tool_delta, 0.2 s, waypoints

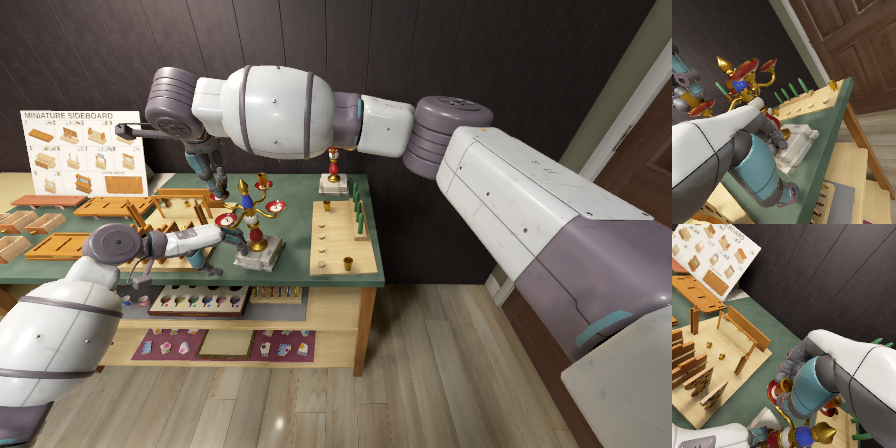R -305 333 553, -1 100 0, -21 0 98, 15, tips 16 41 153, 35 75 154, 9 78 155. L -295 516 472, 25 93 26, -69 36 -63, 61, tips 22 -17 153, 30 -99 155, 6 -99 154. Base. Head -24 40. Camera 559, 0 63 77, 100 0 0

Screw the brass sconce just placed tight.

R500503489501500502511t502492500i499508500m499506500 L501506515496502500496t500501500i500500500m501507501 B501500500 E502500
